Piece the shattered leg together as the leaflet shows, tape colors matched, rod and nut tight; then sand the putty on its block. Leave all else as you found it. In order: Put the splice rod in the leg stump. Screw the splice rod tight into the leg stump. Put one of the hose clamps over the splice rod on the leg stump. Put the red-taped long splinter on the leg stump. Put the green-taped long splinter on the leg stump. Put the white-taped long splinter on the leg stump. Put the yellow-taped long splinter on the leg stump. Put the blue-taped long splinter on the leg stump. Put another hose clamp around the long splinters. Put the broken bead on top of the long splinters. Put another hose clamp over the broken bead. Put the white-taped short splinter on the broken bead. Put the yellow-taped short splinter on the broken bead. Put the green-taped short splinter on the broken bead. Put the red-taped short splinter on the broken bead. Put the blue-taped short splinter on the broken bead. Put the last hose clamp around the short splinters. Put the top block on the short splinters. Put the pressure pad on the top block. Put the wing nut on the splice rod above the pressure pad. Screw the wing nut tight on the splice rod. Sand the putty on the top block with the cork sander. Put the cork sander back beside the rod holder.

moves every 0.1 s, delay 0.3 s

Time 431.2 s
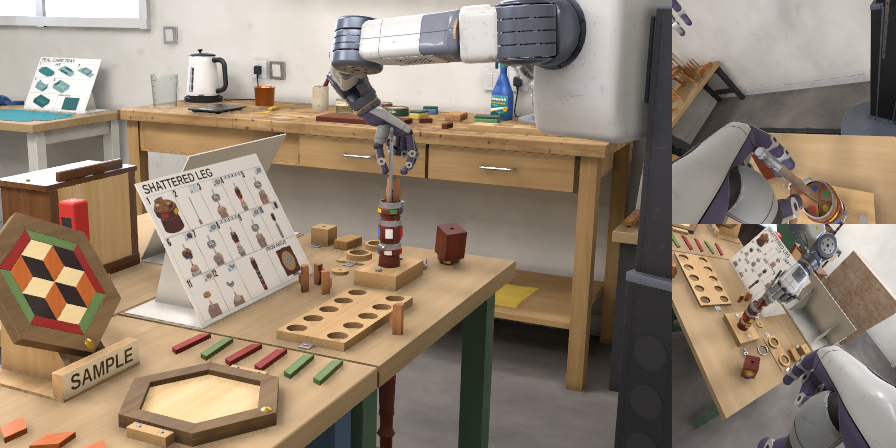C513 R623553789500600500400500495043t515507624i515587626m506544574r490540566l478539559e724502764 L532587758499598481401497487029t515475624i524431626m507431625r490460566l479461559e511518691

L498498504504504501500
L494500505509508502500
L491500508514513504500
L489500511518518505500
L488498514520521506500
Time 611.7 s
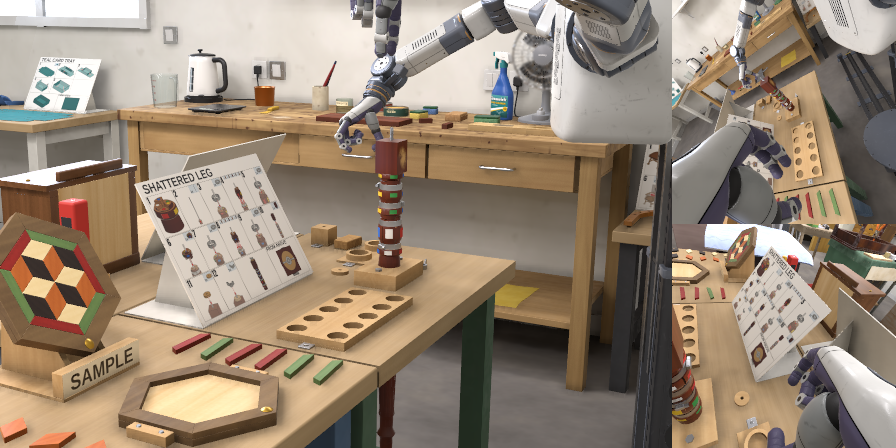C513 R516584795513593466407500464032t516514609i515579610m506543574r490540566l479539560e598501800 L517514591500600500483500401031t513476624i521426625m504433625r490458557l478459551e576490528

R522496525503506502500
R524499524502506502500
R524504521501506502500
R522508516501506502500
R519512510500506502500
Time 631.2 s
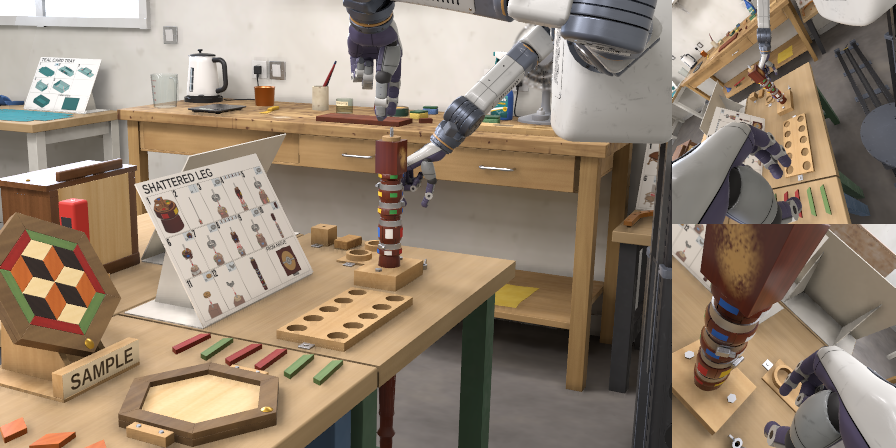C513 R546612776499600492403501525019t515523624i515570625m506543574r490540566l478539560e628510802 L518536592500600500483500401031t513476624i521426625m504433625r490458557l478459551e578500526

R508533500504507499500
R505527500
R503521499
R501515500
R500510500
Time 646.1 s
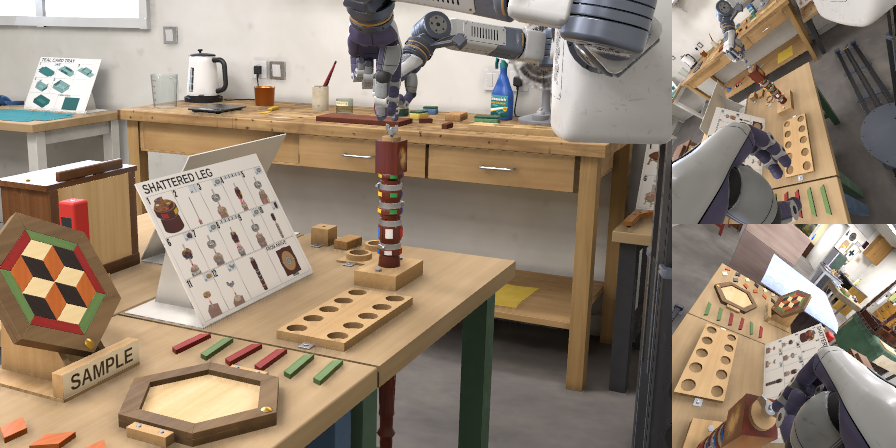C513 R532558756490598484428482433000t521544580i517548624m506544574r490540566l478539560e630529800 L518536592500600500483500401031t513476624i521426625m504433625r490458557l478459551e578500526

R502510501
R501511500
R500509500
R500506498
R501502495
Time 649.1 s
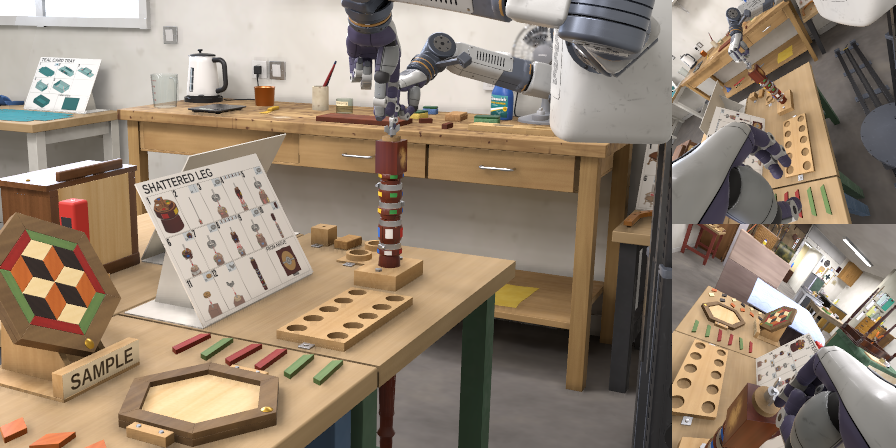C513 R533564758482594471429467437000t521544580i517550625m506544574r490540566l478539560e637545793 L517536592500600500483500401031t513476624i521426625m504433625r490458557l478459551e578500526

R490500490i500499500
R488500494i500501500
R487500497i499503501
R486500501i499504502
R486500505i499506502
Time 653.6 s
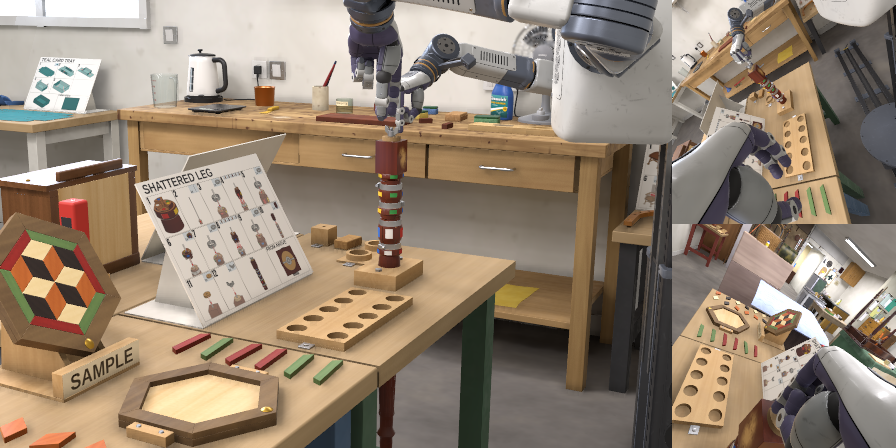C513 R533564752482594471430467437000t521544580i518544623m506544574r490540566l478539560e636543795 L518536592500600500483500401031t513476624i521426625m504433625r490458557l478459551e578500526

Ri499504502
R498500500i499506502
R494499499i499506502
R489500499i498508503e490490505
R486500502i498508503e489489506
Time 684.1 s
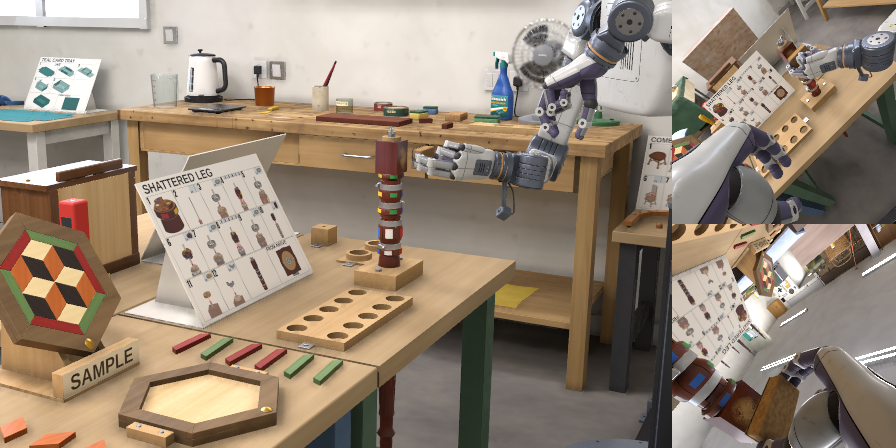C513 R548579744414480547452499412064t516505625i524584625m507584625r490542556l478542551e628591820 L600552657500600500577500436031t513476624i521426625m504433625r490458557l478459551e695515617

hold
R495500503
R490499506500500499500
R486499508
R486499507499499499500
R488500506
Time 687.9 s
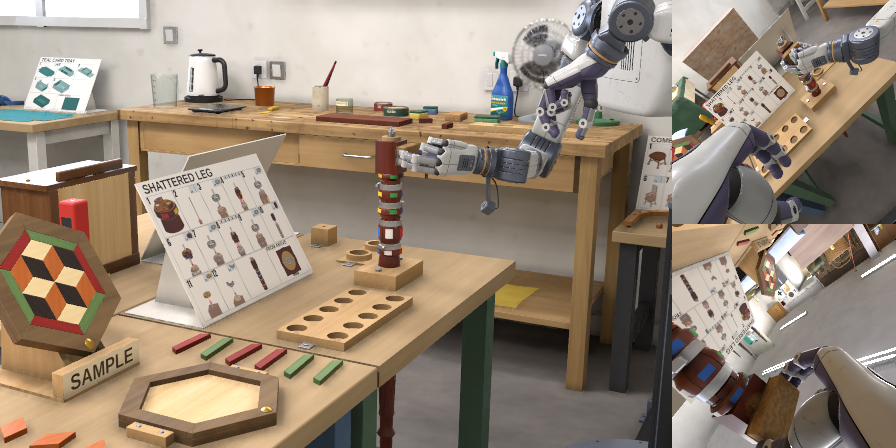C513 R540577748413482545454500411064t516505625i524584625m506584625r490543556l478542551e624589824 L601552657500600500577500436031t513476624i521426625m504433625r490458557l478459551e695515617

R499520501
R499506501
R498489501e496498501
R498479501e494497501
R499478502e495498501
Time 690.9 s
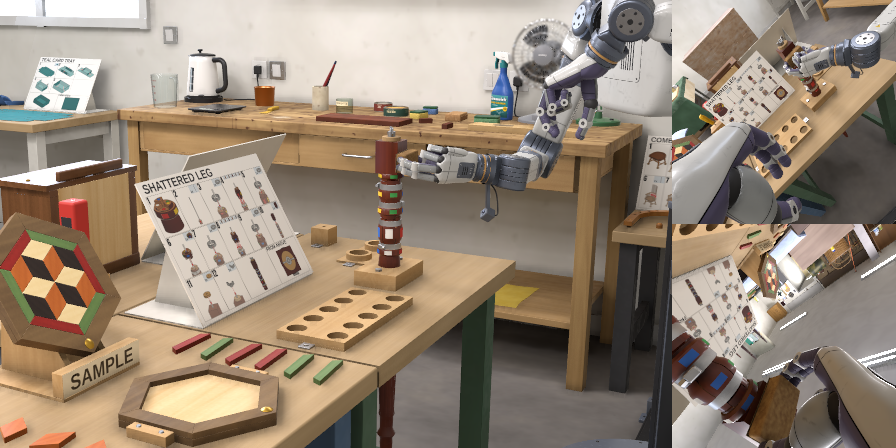C513 R540582748413482545454500411064t514505624i523584625m507584625r490543556l478542551e624589824 L601552657500600500577500436031t513476624i521426625m504433625r490458557l478459551e695515617

R498511501
R498522501
R499521501
R499506501
R498490501
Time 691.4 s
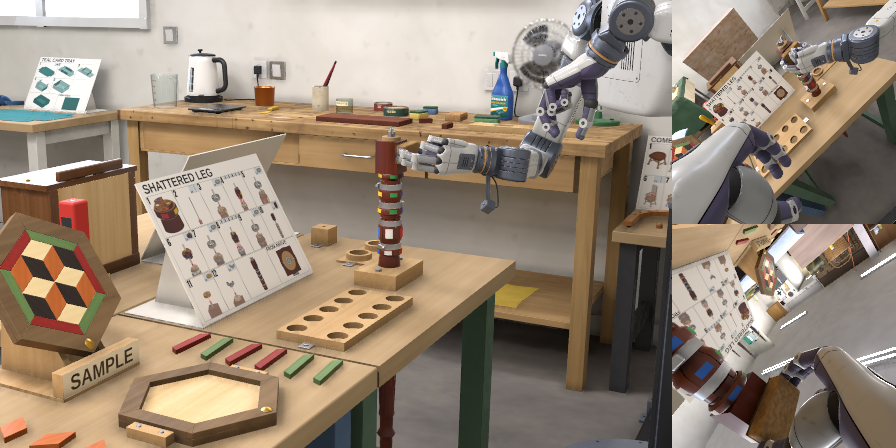C513 R540579748413481545454500411064t515505624i523583625m507584625r490543556l478542551e624589823 L601552657500600500577500436031t513476624i521426625m504433625r490458557l478459551e695515617

R498479501
R499479501
R499494501
R498512501e499499501
R498522501e500499502
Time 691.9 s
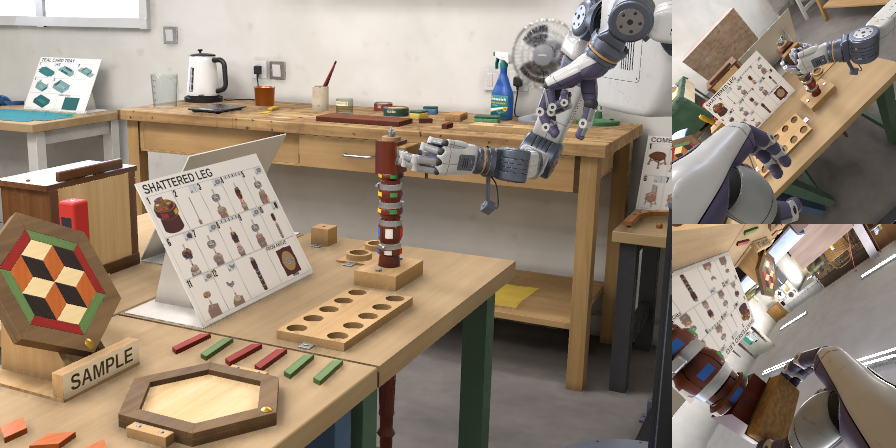C513 R540577748413482545454500411064t516505624i523584625m507584625r490543556l478542551e624590823 L601552657500600500577500436031t513476624i521426625m504433625r490458557l478459551e695515617

R499521501e501500501
R499506501
R499489501
R499479501
R499479501
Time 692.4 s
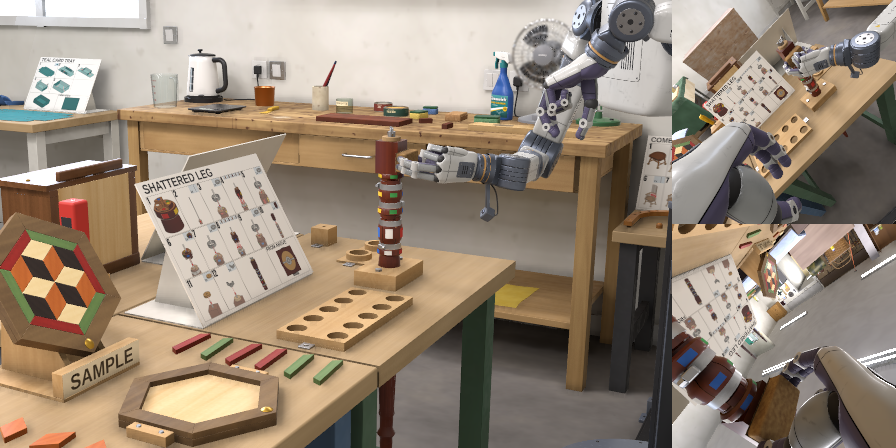C513 R540583748413481545454500411064t515505624i523583625m507584625r490543556l478542551e624589824 L601552657500600500577500436031t513476624i521426625m504433625r490458557l478459551e695515617

R498494501
R498512501
R499522501
R499521501
R499506501
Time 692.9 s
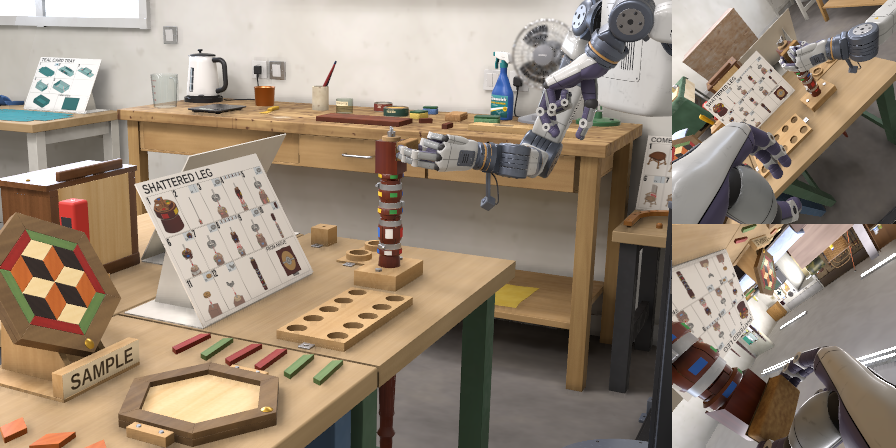C513 R540577748413482545454499411064t515505624i523583625m507584625r490543556l478542551e624589823 L601552657500600500577500436031t513476624i521426625m504433625r490458557l478459551e695515617

R499489501
R499479501
R499479501
R498494501
R498511501e498499501
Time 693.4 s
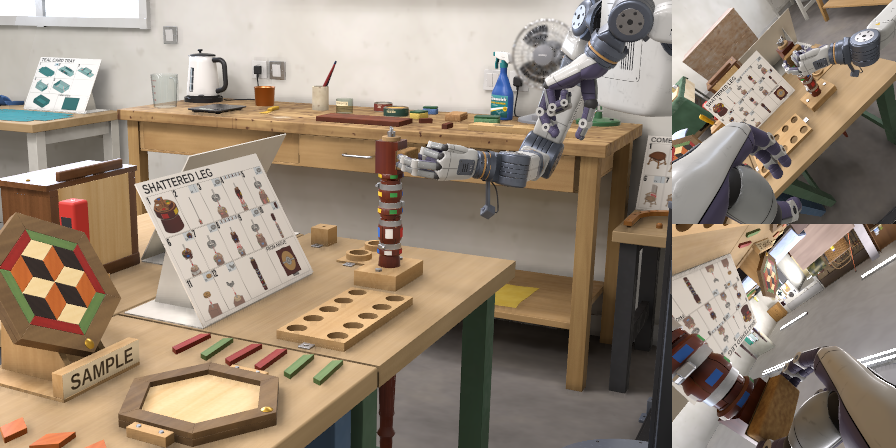C513 R540580748413482545454500411064t516505624i523584625m507584625r490543556l478542551e625590823 L601552657500600500577500436031t513476624i521426625m504433625r490458557l478459551e695515617

R499522501m499487498
R498521501
R498507501
R499491501
R499489501
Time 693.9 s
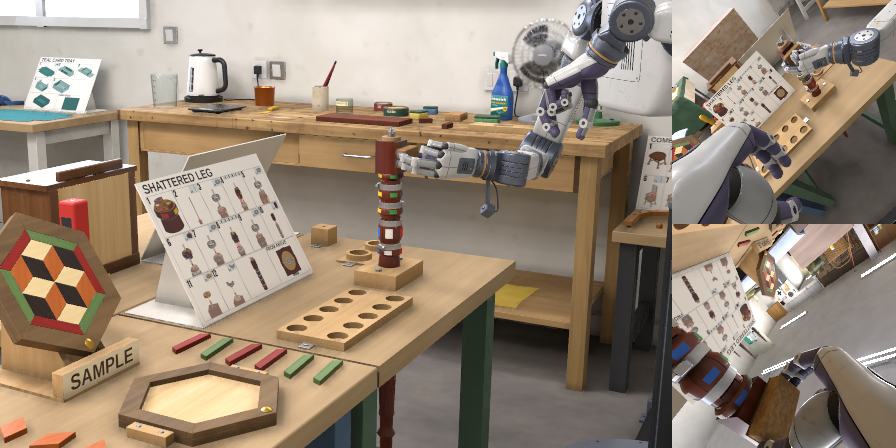C513 R540582748413481545454499411064t515505624i523584625m506584625r490543556l478542551e625590824 L601552657500600500577500436031t513476624i521426625m504433625r490458557l478459551e695515617

hold
R498498501
hold
hold
R499491501
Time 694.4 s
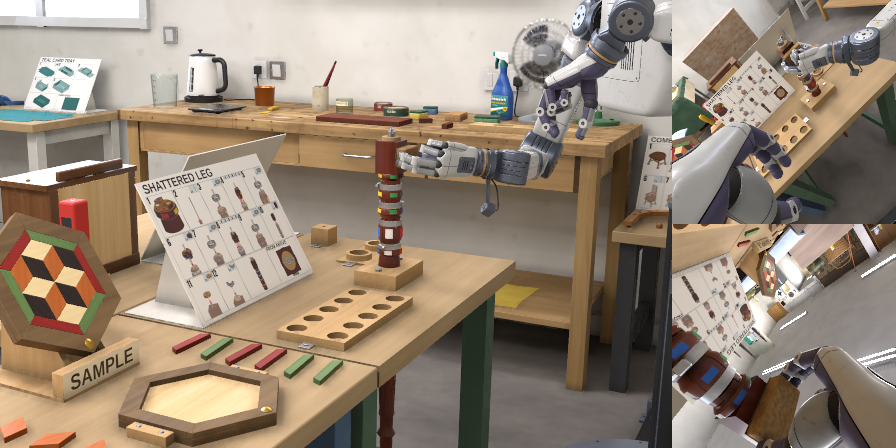C513 R540580748413482545454500411064t516505624i523584625m506584625r490543556l478542551e625590823 L601552657500600500577500436031t513476624i521426625m504433625r490458557l478459551e695515617

R499485501
R498495501
R498511501
R499521501
R499521501
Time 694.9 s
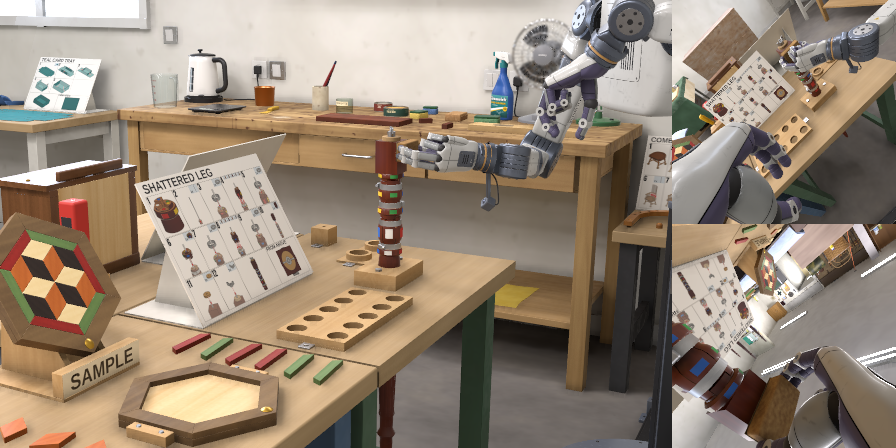C513 R540576748413482545454500411064t516505624i523584625m506584625r490543556l478542551e624589823 L601552657500600500577500436031t513476624i521426625m504433625r490458557l478459551e695515617

R498506501
R499490501
R499479501
R498479501
R498494501e496499501
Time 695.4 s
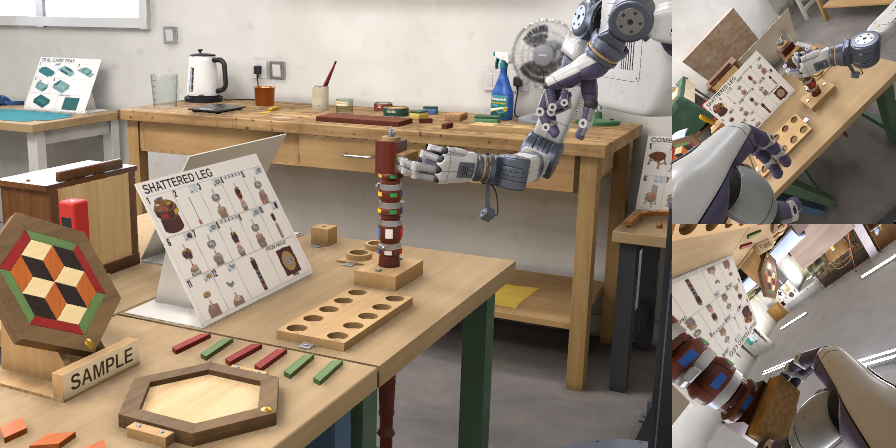C513 R540582748413482545454500411064t516505624i523584625m506584625r490543556l478542551e625590823 L601552657500600500577500436031t513476624i521426625m504433625r490458557l478459551e695515617

R499511501e498499501
R499522501
R498522501
R499507501
R499491501t502531497i500485499
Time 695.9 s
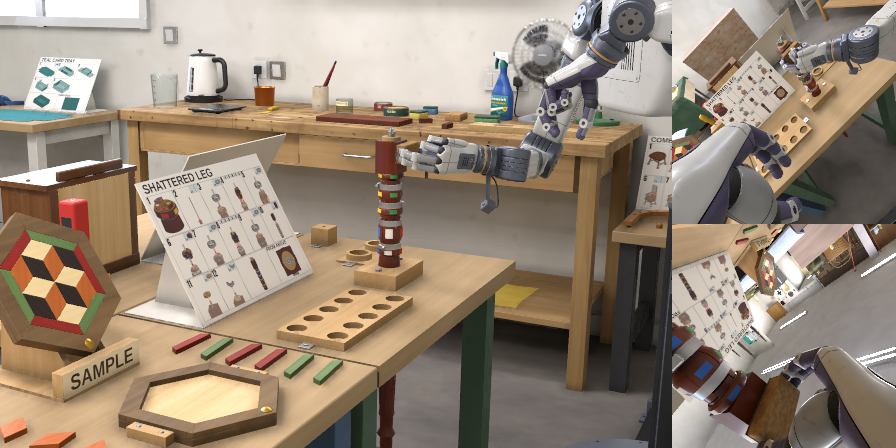C513 R540579748413481545454500411064t515505624i523584625m506584625r490543556l478542551e624590823 L601552657500600500577500436031t513476624i521426625m504433625r490458557l478459551e695515617

R498488501
hold
hold
hold
hold
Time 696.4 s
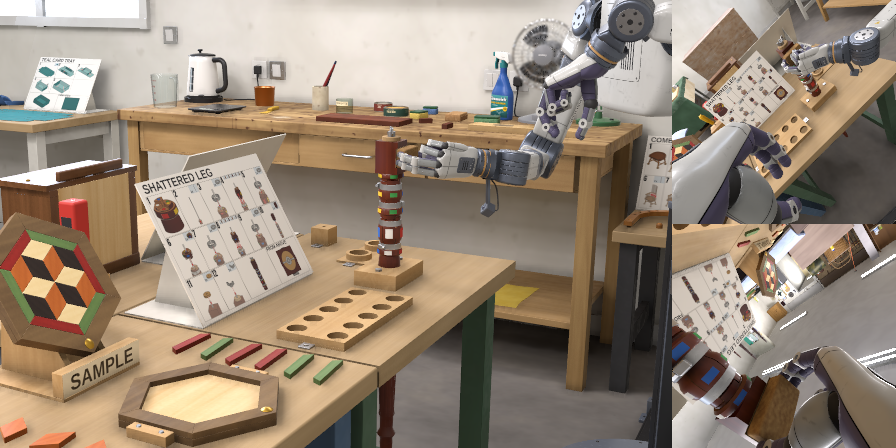C513 R540579748413482545454500411064t516505624i524584625m506584625r490543556l478542551e625590823 L601552657500600500577500436031t513476624i521426625m504433625r490458557l478459551e695515617

R504500498
R510500495
R515500492
R516500491
R514500492
R510500495
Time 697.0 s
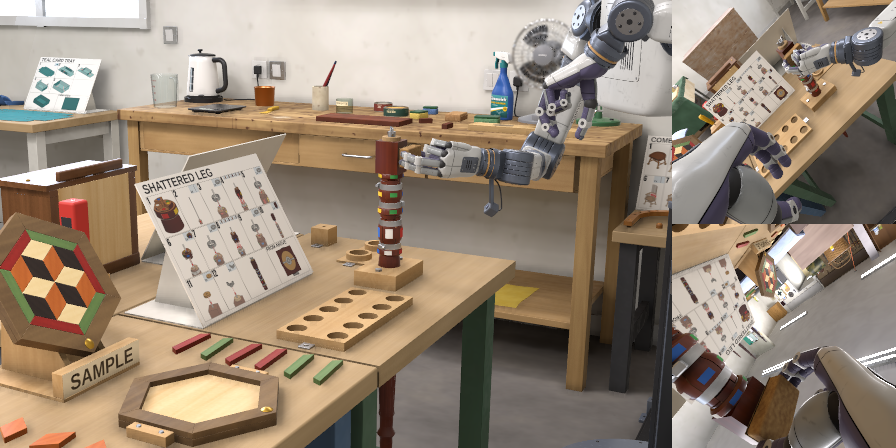C513 R542579747413482545454500411064t516505625i524584625m506584625r490543556l478542551e626590823 L600552657500600500577500436031t513476624i521426625m504433625r490458557l478459551e695515617

hold
hold
R500500500
hold
hold
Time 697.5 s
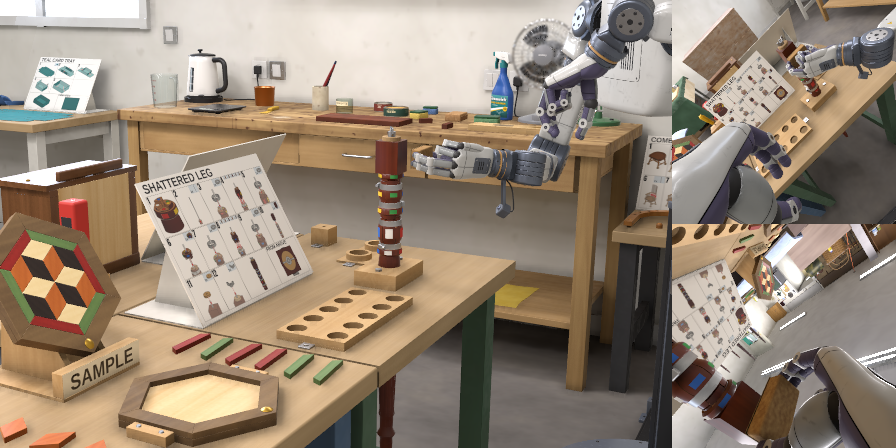C513 R547579744413482545454500411064t516505625i524584625m506584625r490543556l478542551e629591821 L601552657500600500577500436031t513476624i521426625m504433625r490458557l478459551e695515617

R507499497498501497500
R513498498496501494500
R513496512494501489500
R507493530493501486500e511499521
R501492545492501484500e507496532
R496492551491501484500e504493537
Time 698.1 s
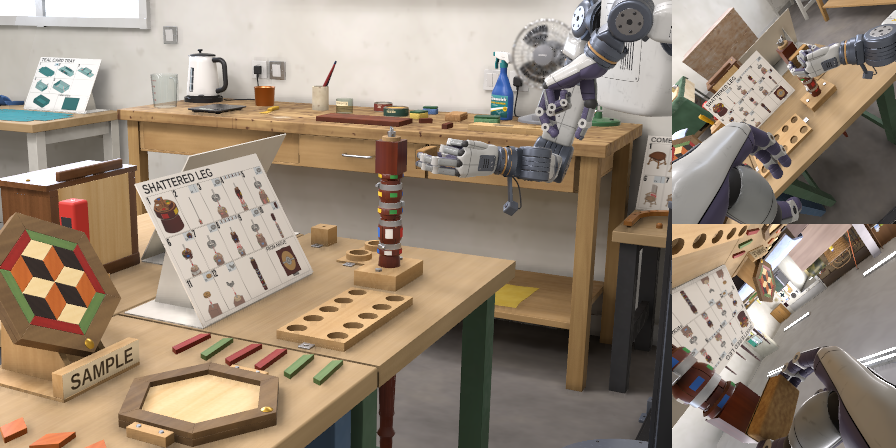C513 R551579745412491547453499412064t516505625i524584625m506584625r490543556l478542551e632592820 L601553657500600500577500436031t513476624i521426625m504433625r490458557l478459551e695515617

R494492552491502485500e501490538
R493492551491502485500
R491496549491502484500
R488502549490502483500
R482510544490501483500
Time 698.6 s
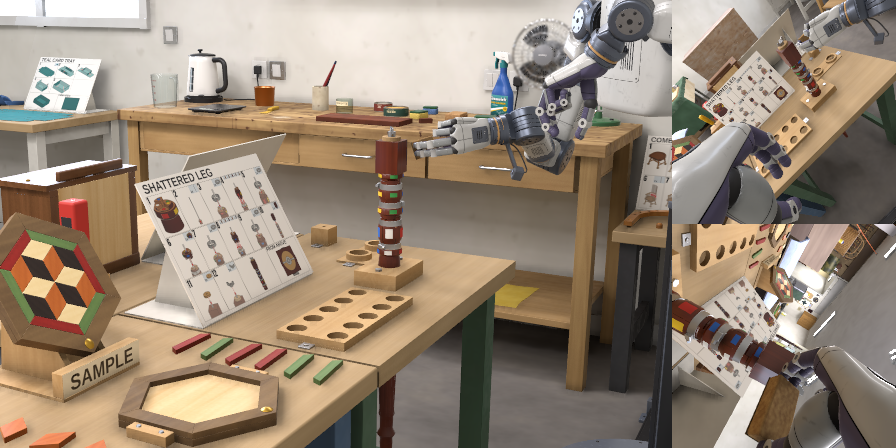C513 R550576768414520548451499413064t516505625i524584625m506584625r490543556l478542551e634589835 L601552658500600500577500436031t513476624i521426625m504433625r490458557l478459551e695515617

R477518539490501483500
R473526532490502483500
R470531527490502483500
R469533523490501484500
R469534522490501485500
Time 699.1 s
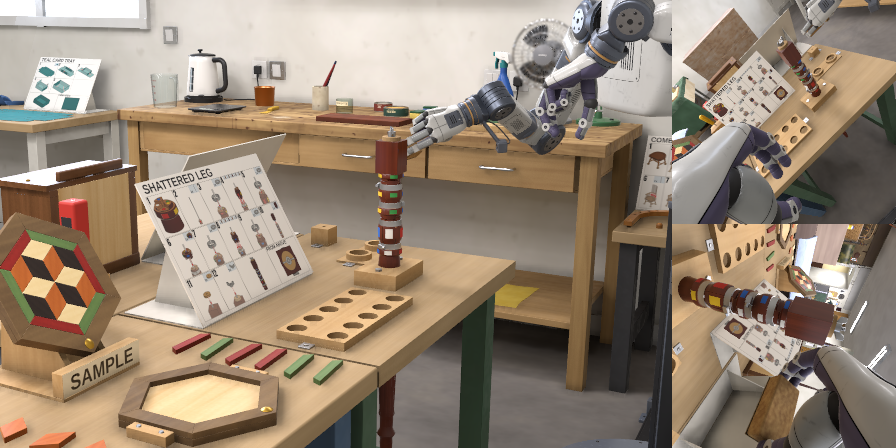C513 R542582791426552543449499414064t516505625i524584625m506584625r490543556l478542551e632579855 L601552657500600500577500436031t513476624i521426625m504433625r490458557l478459551e695515617

R469534522490501486500
R469535523491501486500
R469535522491501485500
R469535522490501485500
R469535521490501486500
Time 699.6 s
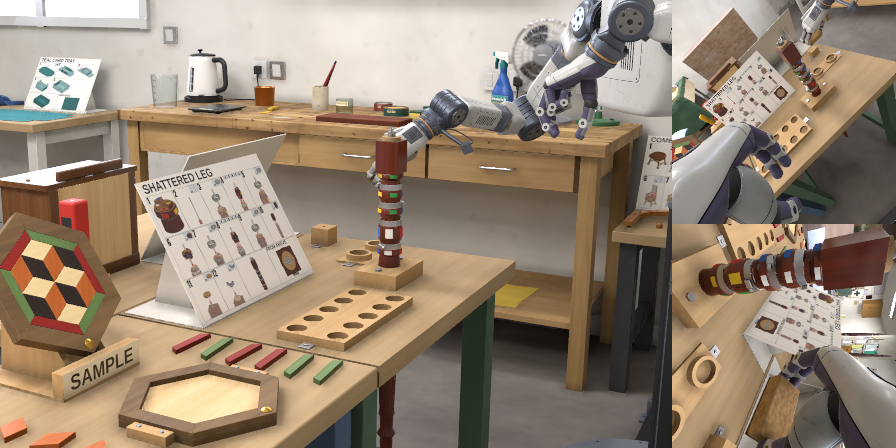C513 R526601802445577533447499415064t516505625i524584625m506584625r490543556l478542551e625572862 L601552657500600500577500436031t513476624i521426625m504433625r490458557l478459551e695515617

R470534521490501486500
R471533521491501486500
R474530519491501488500
R478528516492501489500
R483526512494501491500
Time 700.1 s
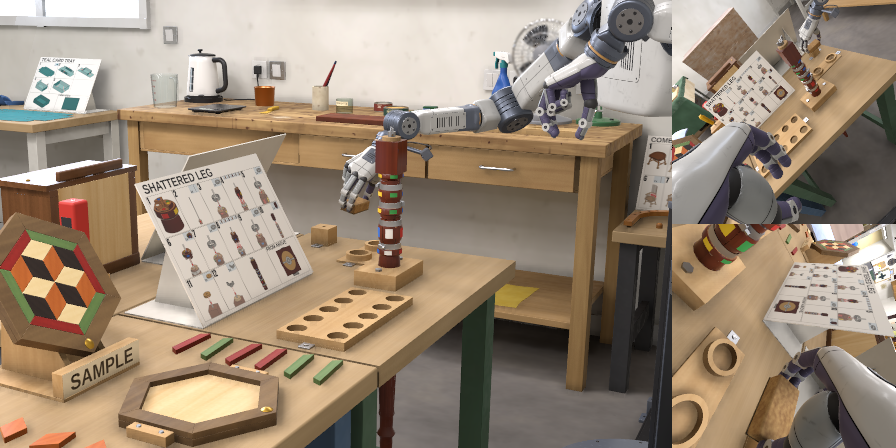C513 R511620813469593519445499417064t516505625i524584625m506584625r490543556l478542551e612566860 L601552657500600500577500436031t513476624i521426625m504433625r490458557l478459551e695515617

R489524508496501495500
R493523505498501498500
R497521503
R499519501
R500515501
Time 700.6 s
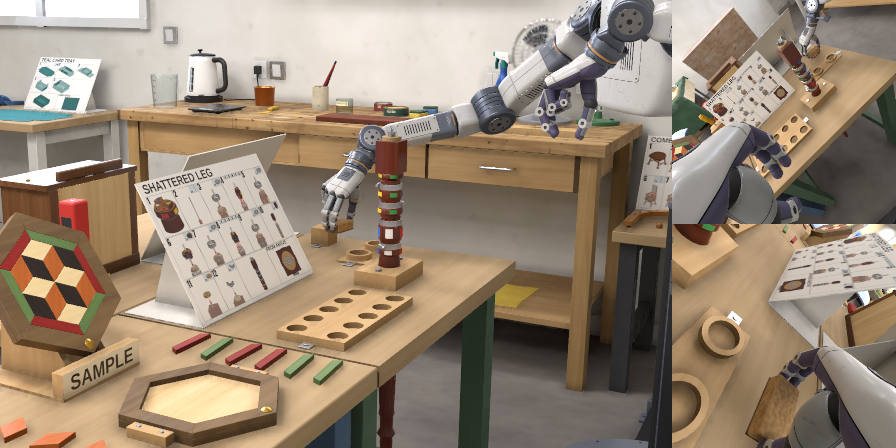C513 R502634820484598509443498418064t516505625i524584625m506584625r490543556l478542551e600565848 L600552657500600500577500436031t513476624i521426625m504433625r490458557l478459551e695515617

R500510501
R500504500
hold
R500500500
hold
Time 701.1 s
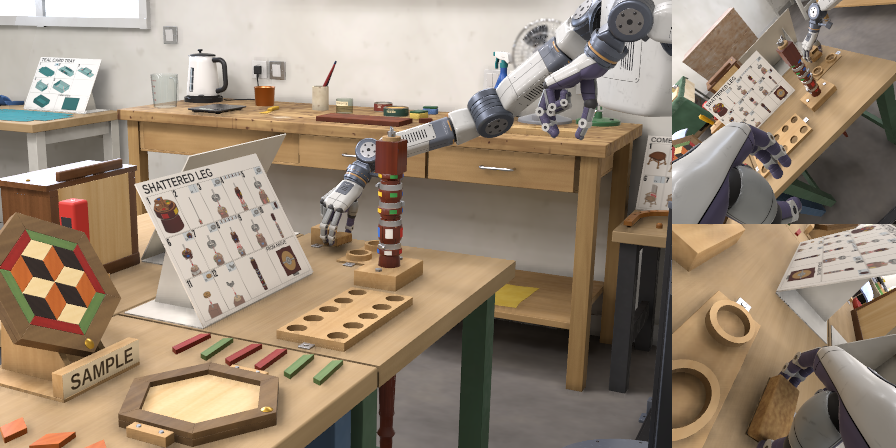C513 R502642820484598509443498418064t516505625i524584625m506584625r490543556l478542551e597567842 L600552657500600500577500436031t513476624i521426625m504433625r490458557l478459551e695515617

hold
R500504500
R500507500
R500508501500499499500
R499506501
R499505500
R500504500
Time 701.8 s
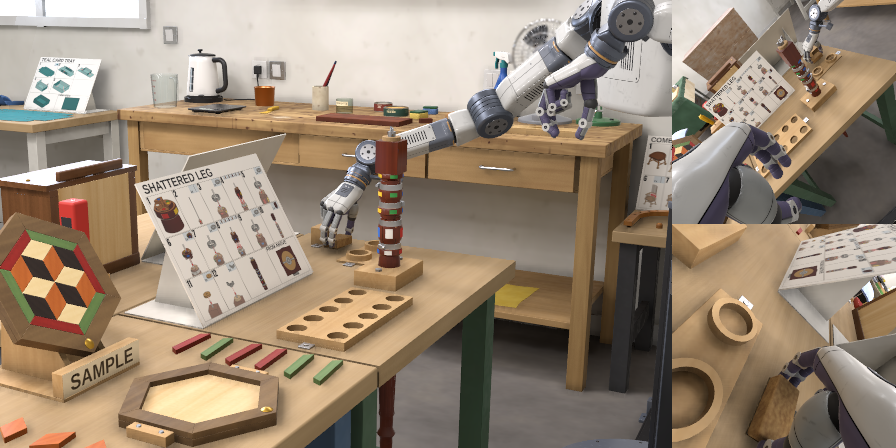C513 R502643820484598509443498418064t516505625i524584625m506584625r490543556l478542551e596567840 L601552657500600500577500436031t513476624i521426625m504433625r490458557l478459551e695515617

hold
R500504500
hold
R500504500500500500500
hold
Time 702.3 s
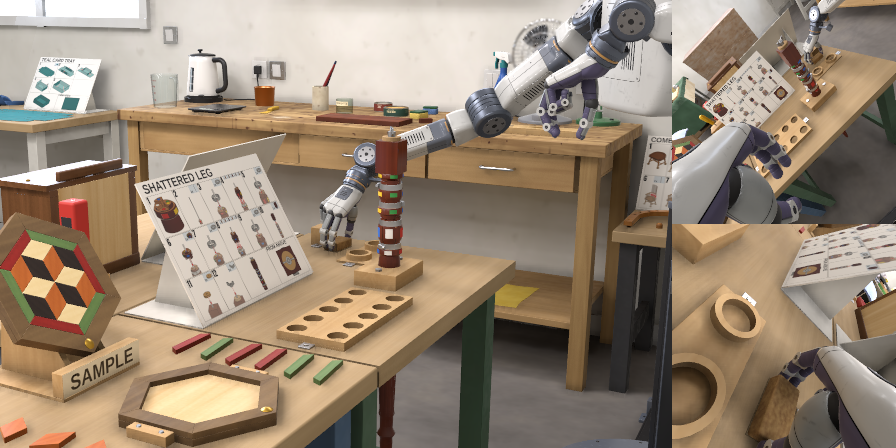C513 R501645820485598509443499418064t515505625i524584625m506584625r490543556l478542551e594566838 L601552657500600500577500436031t513476624i521426625m504433625r490458557l478459551e695515617

hold
Rt501516500i499492500m500493500
Rt500501500i500501500m500500501
Rt500498500i500502500m500502500
Rt500497500i500504500m500504500
Rt500492500i500512500m500512499r500499502l500499501
Rt500492500i500513500r500500504l501497503
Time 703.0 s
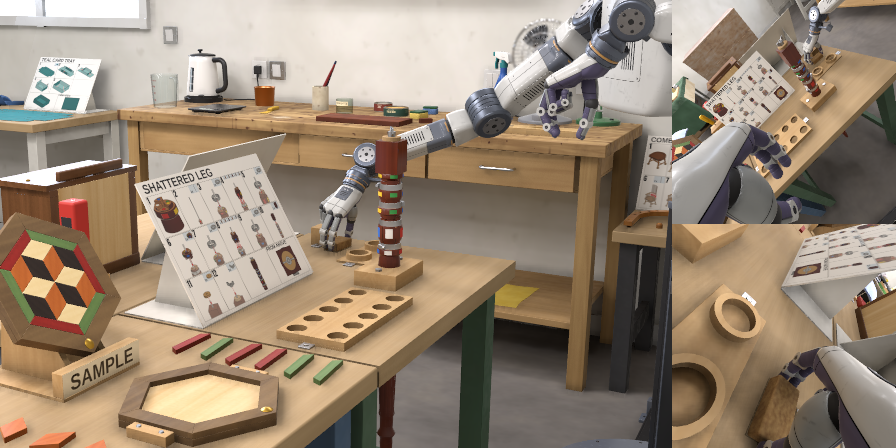C513 R501645820484598509443499418066t515503624i524584625m507585626r490543556l478542551e594566838 L601552657500600500577500436031t513476624i521426625m504433625r490458557l478459551e695515617

Rt500498500i500511499m500506499r500499504l500499504
Ri500502500m500501500l500499503
Rt500503500i500498500r500497504l500501504
Rr500498504
Rr500499505
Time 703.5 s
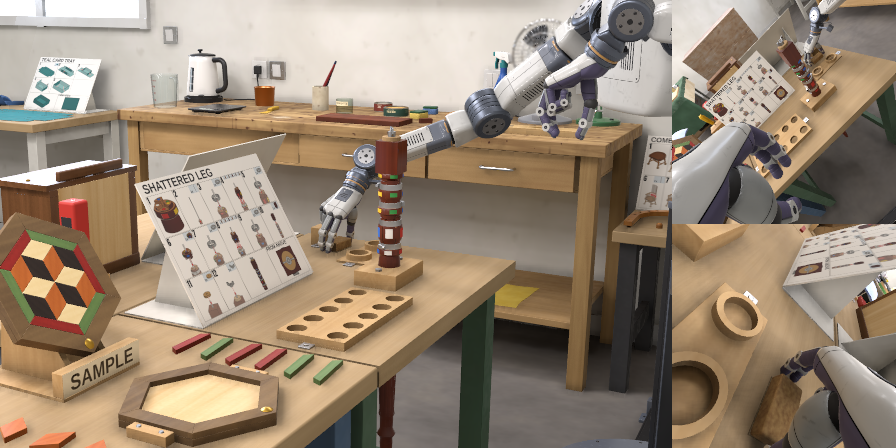C513 R501646820485598509443499418088t515495624i524598625m507597625r490542560l478540554e594566838 L601552657500600500577500436031t513476624i521426625m504433625r490458557l478459551e695515617

Rr500500502l500500501
Rr500500502
R500499500l500499501
R500493500
R501486501
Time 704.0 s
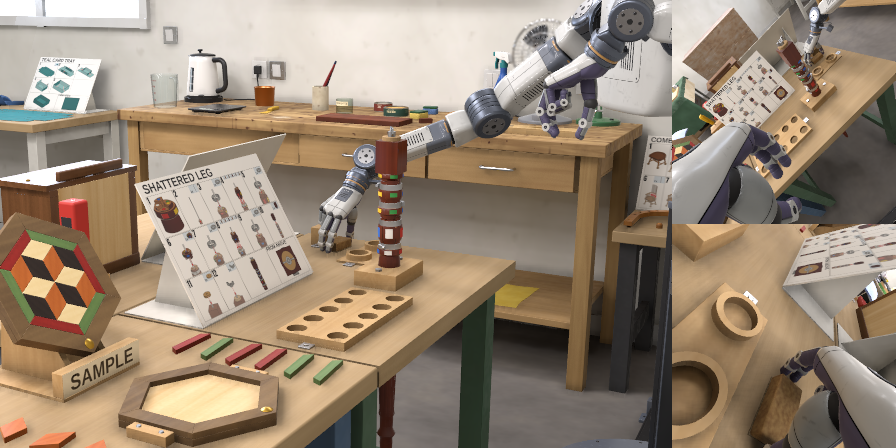C513 R501646820485598509443499418084t515498624i524596625m507596625r490540565l478540558e594566838 L601552657500600500577500436031t513476624i521426625m504433625r490458557l478459551e695515617

R501479501l501500501
R501476500
R501473500
R502473500
R503467499
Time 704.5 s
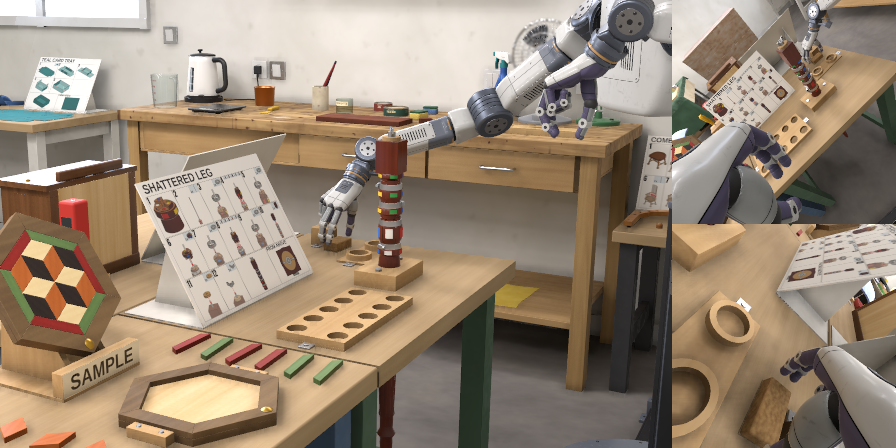C513 R501639821484598509443499418083t515498624i524596625m507596625r490540566l479540559e597566842 L601552657500600500577500436031t513476624i521426625m504433625r490458557l478459551e695515617

R505462498
R507460499
R508462499
R507466499
R506470498
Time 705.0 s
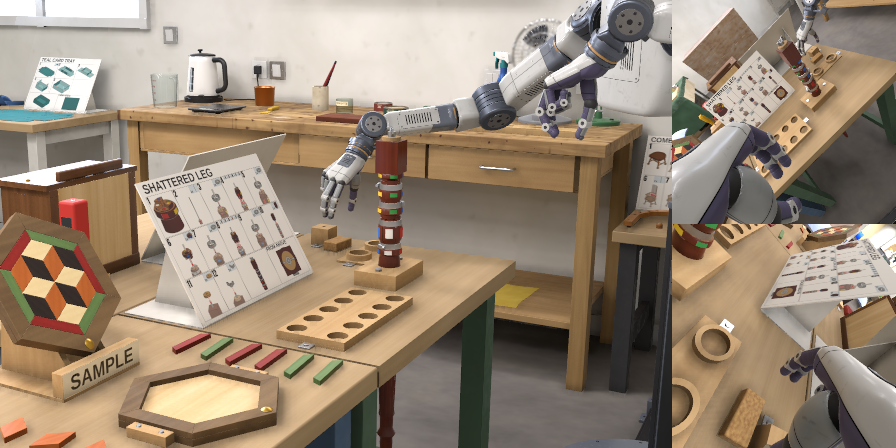C513 R503622820484598509443499418084t515498624i524596625m507596625r490540566l479540559e600563852 L600552657500600500577500436031t513476624i521426625m504433625r490458557l478459551e695515617

R504477498
R503481499
R502486500
R502490500
R501495500
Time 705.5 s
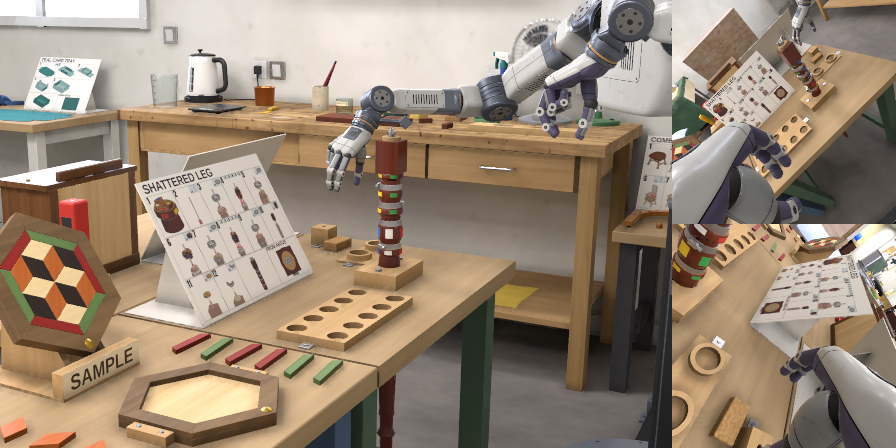C513 R507606819484598509443499418084t515498624i524596625m507596625r490540566l479540559e603558860 L601552657500600500577500436031t513476624i521426625m504433625r490458557l478459551e695515617

hold
hold
hold
hold
hold
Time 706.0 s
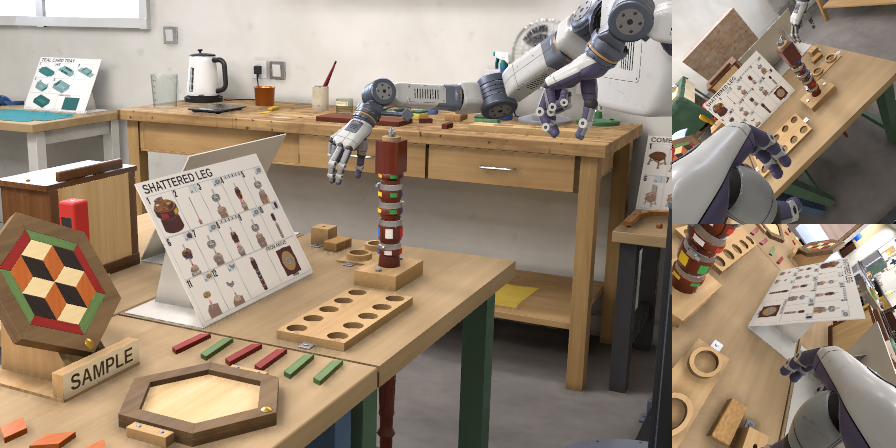C513 R507603819485598509443499418084t515498624i524596625m507596625r490540566l479540559e603558861 L601552657500600500577500436031t513476624i521426625m504433625r490458557l478459551e695515617

hold
hold
hold
hold
hold
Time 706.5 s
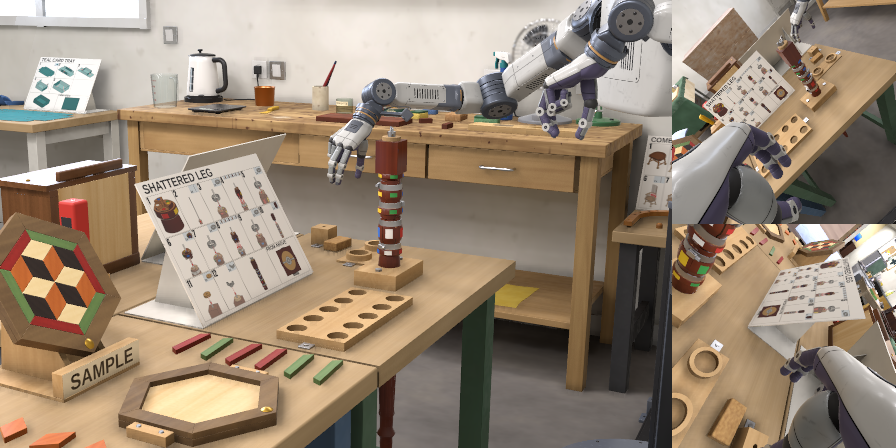C513 R507603819485598509443499418084t515498624i524596625m507596625r490540566l479540559e603558861 L601552657500600500577500436031t513476624i521426625m504433625r490458557l478459551e695515617

done
